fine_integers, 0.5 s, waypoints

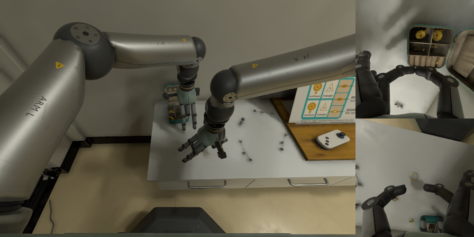R 419 -116 46, 0 -1 -100, -28 96 -1, 33, tips 0 -26 129, 23 100 131, 0 24 131, -23 102 129. L 604 -35 57, 1 0 -100, 99 15 0, 0, tips 0 10 128, 23 -92 137, 0 -6 130, -23 -92 137. Base. Head 0 50. Camera 131 -1 579, 64 0 -77, 0 -100 0
41901,-11572,4610,4487,-31089,172,3274,0,-2595,12871,2303,10032,13126,0,2449,13053,-2303,10234,12948,60373,-3509,5689,20451,23761,4,0,0,962,12841,2303,-9239,13665,0,-589,12970,-2303,-9213,13723,0,0,0,12,8736

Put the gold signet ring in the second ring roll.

41915,-11762,-322,5563,-30856,11,3312,0,-2575,12878,2303,10305,12857,0,2403,13043,-2303,10179,13003,60384,-3501,5682,20454,23766,2,0,0,949,12766,2303,-9248,13655,0,-449,12871,-2303,-9222,13715,-18,-9,-2,-9,8740
